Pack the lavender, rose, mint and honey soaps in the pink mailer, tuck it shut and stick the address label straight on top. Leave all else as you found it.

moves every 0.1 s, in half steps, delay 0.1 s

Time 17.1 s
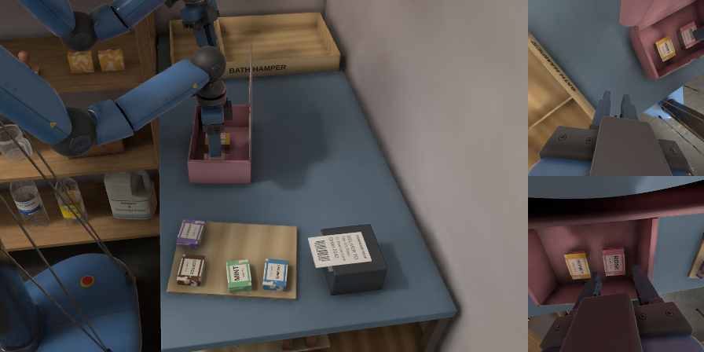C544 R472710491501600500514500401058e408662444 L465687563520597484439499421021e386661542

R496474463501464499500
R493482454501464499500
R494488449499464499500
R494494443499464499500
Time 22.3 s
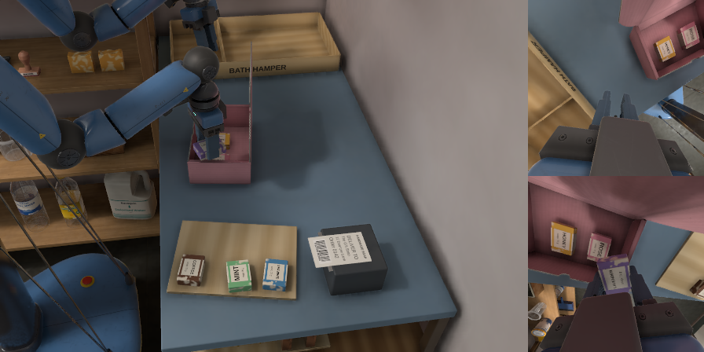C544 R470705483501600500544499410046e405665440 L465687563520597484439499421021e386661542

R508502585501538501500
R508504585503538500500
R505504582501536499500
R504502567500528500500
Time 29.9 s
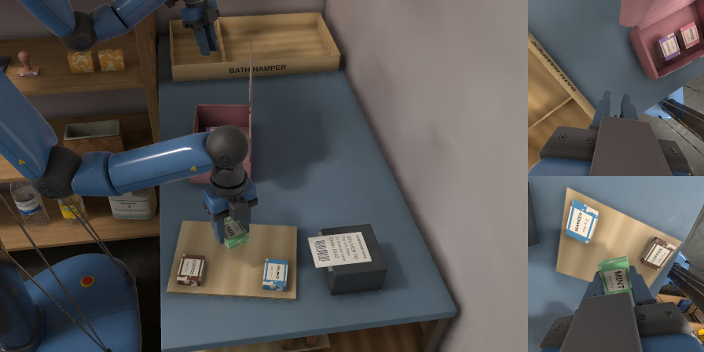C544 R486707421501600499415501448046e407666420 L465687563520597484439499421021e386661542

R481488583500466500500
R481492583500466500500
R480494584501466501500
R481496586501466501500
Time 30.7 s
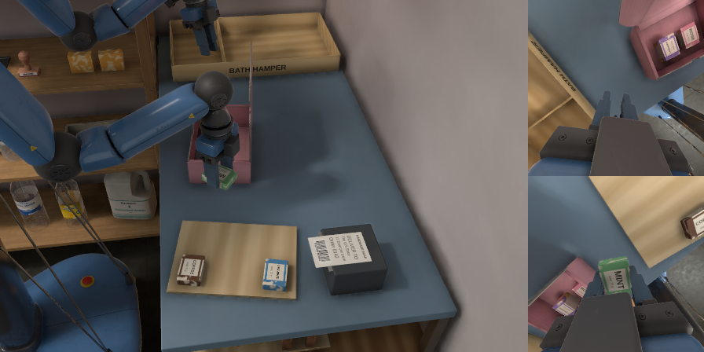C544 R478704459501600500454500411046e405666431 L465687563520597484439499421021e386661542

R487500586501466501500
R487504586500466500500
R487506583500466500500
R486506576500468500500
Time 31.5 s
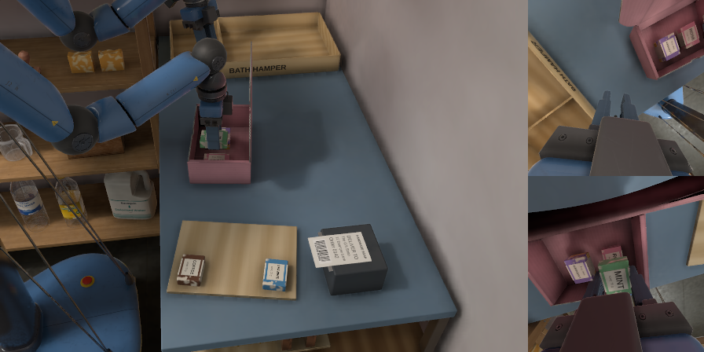C544 R472706492500600499499499400046e409661445 L465687563520597484439499421021e386661542

hold
R499498499
R499502499
R500524500
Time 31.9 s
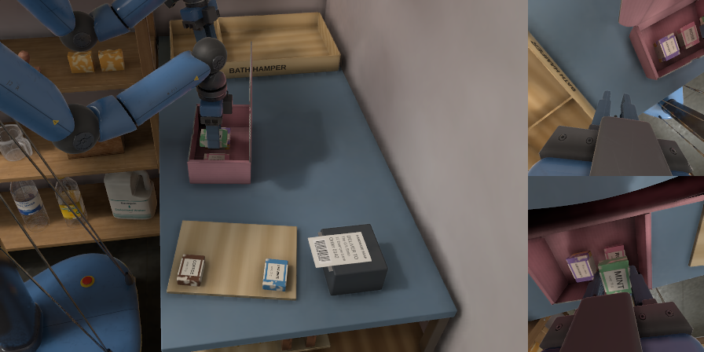C544 R472706492500600500499500400046e409661445 L465687563520597484439499421021e386661542

R500546500
R500554500
R500552500
R499540499501498499500
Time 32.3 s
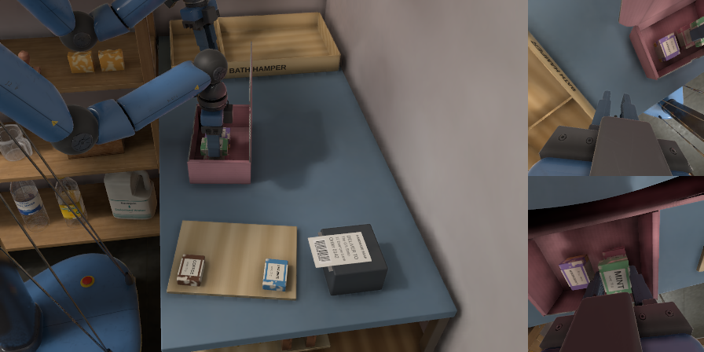C544 R472715492500600500499500400046e409662445 L465687563520597484439499421021e386661542

R499528499501498499512
R500514500
R500506500
hold
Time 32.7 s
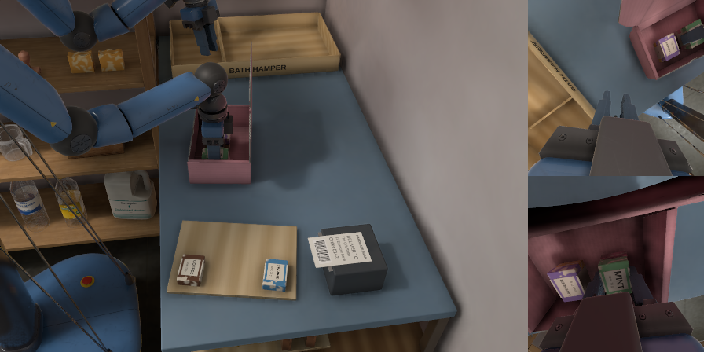C544 R472721492500600500500500400051e408662445 L465687563520597484439499421021e386661542

hold
hold
hold
hold
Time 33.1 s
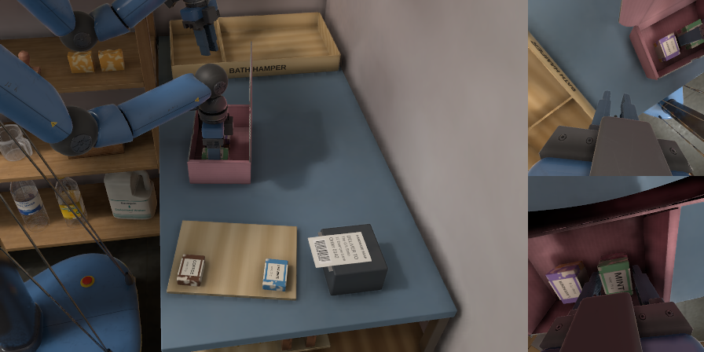C544 R472722492500600500500500400058e408662445 L465687563520597484439499421021e386661542

hold
R500470500499500499464
R500444500499496499500
R501454499504484496500
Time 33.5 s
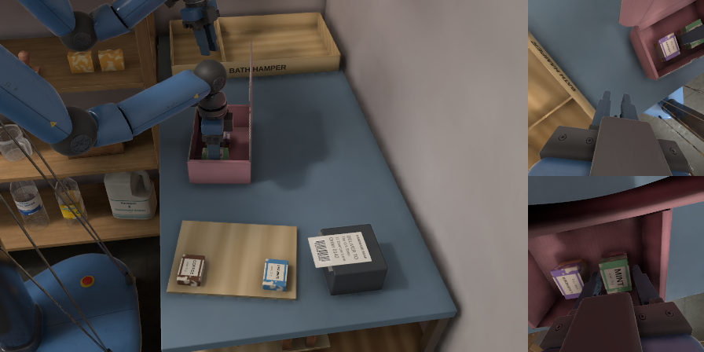C544 R472718492501600500501500400058e408662445 L465687563520597484439499421021e386661542

R502476496507472493500
R503480489509466492500
R505474482509466492500
R505470473509466492500
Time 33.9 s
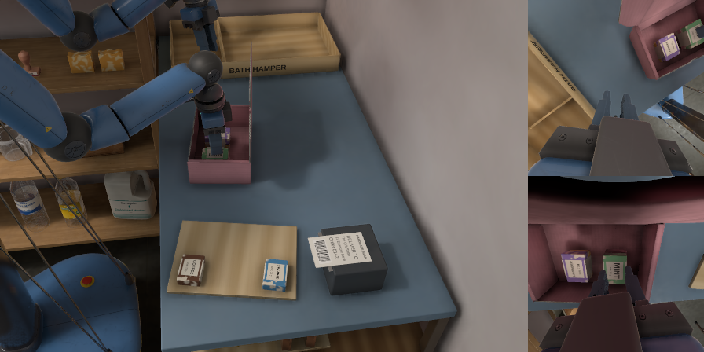C544 R473711491505600506522505403025e406664442 L465687563520597484439499421021e386661542

R508468468509466492500
R510468461509466492500
R509470454509466492500 L501500499500502500500
R511472449507464490500 L510500496499510499500
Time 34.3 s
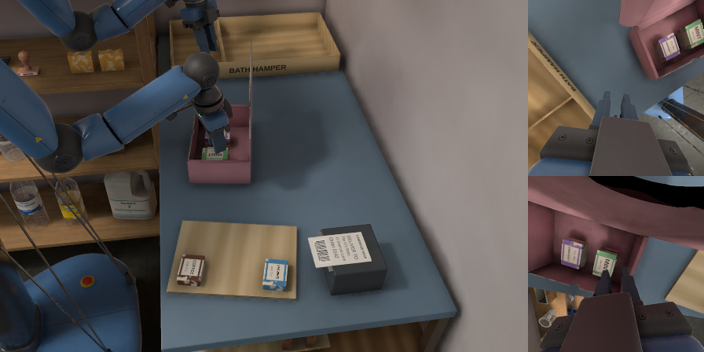C544 R475704483509598515548509413022e403666436 L465687563520597483439499421021e386661542

R514474447507464490500 L520498492497518497500
R516474447509466492500 L532498490497524497500
R519476450509466492500 L537500487496530498500
R522480453507466490500 L540500487494534497500
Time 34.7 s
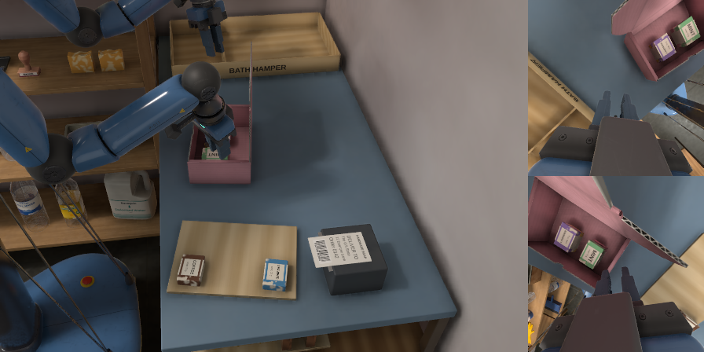C544 R478698471511596525570510429022e401668430 L471687561518596479428498431021e390659543

R522480456507466490500 L539500489494534497500
R523480460509466492500 L537498487494532497500
R525482466510466491500 L536498489496532496500
R527482473510466491500 L536500489496532496500
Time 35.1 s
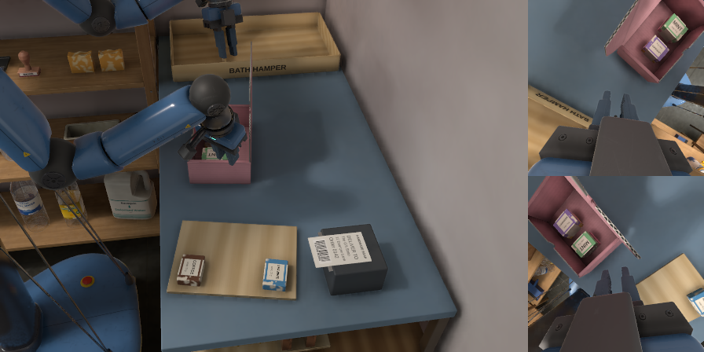C544 R483694462509594534587509451022e404667426 L479687558514594470412497452021e399653546

R526482478510466491500 L534500487497532497500
R528482483510466491500 L534498487497532497500
R526484487510466491500 L536498489494532497500
R526486493510468491500 L534498490494532497500
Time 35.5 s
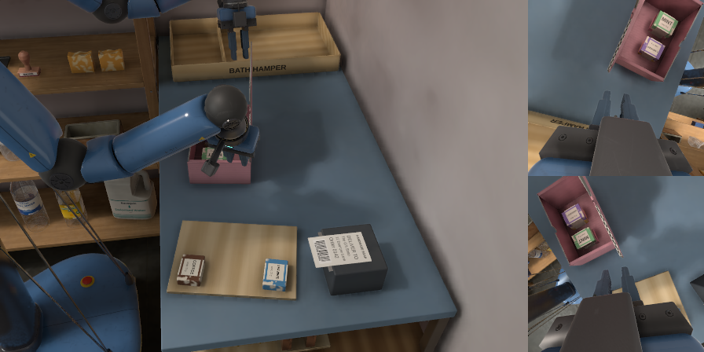C544 R489690457506590544597505477022e410665424 L487688555507593465403499476021e408645548

R523486495510470491500 L532498490496530496500
R516488496507476493500 L523500492497524497500
R510492499506482495500 L514500495499516499500
R504496499 L506498497
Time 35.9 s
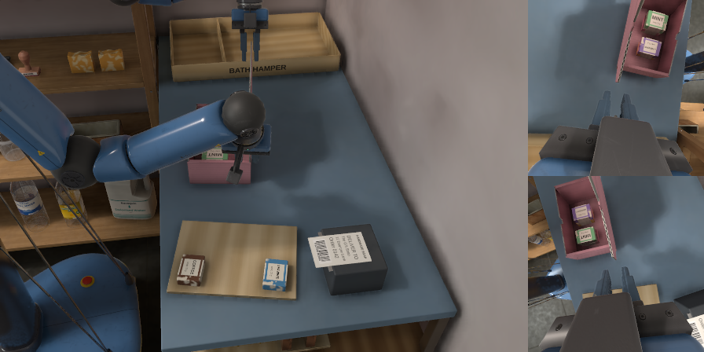C544 R494687456501586551600500498022e417662422 L494688554501592461400500497021e417634549

hold
R499498501500500500500
R499498501
hold
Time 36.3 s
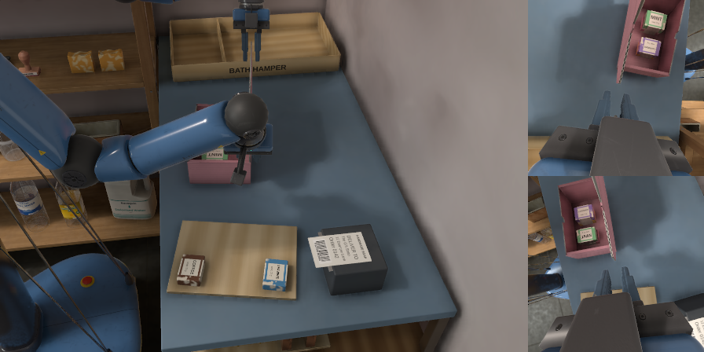C544 R494687456501586552600499500022e418661422 L494688553501592461400500498021e418633549

hold
R501506521 L501502477500502500500
R500510541 L500506456
R498508542 L502506455
R499504534500500500478 L500504465500502500478
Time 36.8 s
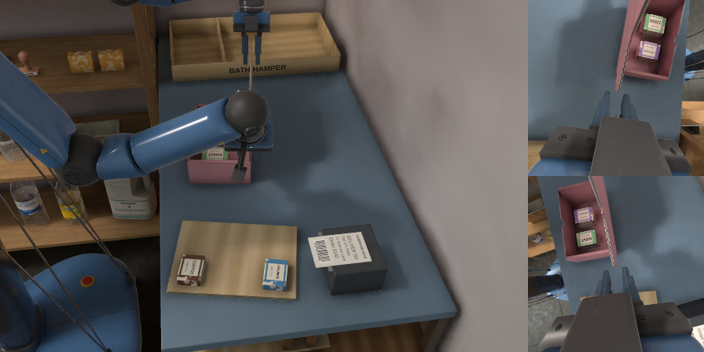C544 R494688461501586551600499500022e418661424 L494688549501592461400500499021e418634547

R501502521 L501502480
L500502492
R499500501 L500500497
hold
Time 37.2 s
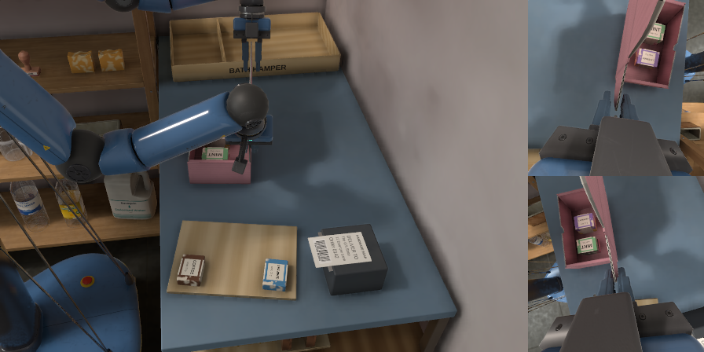C544 R494689466500586551600499500007e418661425 L494689544500592461400500500014e417636544

hold
hold
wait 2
R496500501500510500500 L494500500500490500500
R490500501500522500500 L490500498500478500500
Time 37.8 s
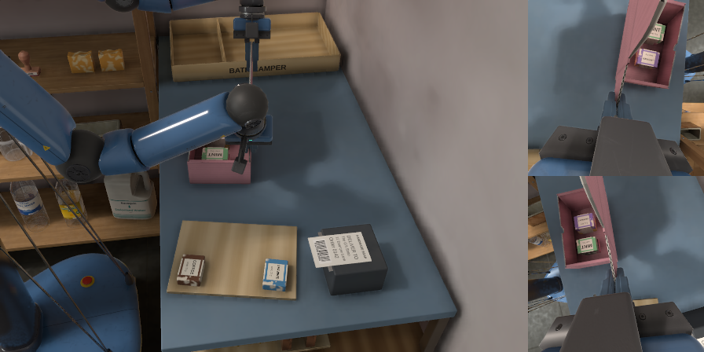C544 R494689465501586551600499500006e418661425 L494689543500592461400500500006e417636544

R486500502500530500500 L485500498500470500500
R484500504500534500500 L483500496500466500500
R483500505500534500500 L482500495500466500500
R483500505500536500500 L483500494500464500500
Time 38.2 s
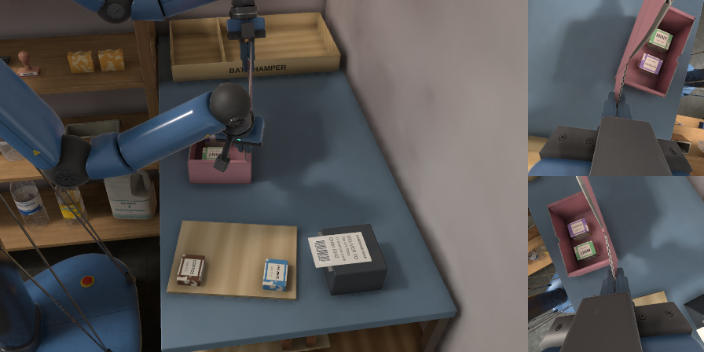C544 R492689466512586550598499479006e410665425 L492689543509592462402500479006e410644543

R484500506500536500500 L485500492500464500500
R486500508500536500500 L486500491500464500500
R486500508500536500500 L485500489500464500500
R485500511501536499500 L486500488500466500500
